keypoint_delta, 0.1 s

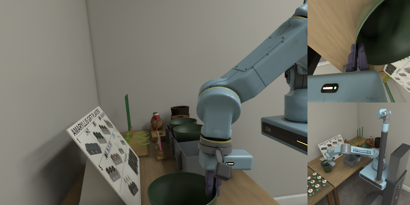R 104 257 423, -13 99 -1, -99 -13 -8, 4. Base. Camera 369, -1 12 99, 100 9 0

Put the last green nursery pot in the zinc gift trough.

R500500500496500499505501500
